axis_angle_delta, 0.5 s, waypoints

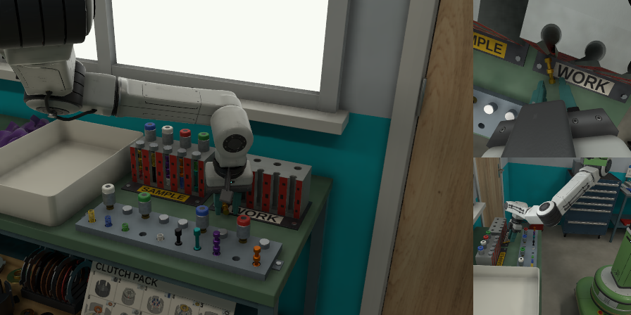R 791 -42 829, 27 15 -95, 49 -87 0, 28. Base. Camera -131 -412 1434, 84 32 -44, 36 -93 2

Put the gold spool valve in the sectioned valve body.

position: 0.0 -0.1 -1.3
base: 0.0 0.0 0.0
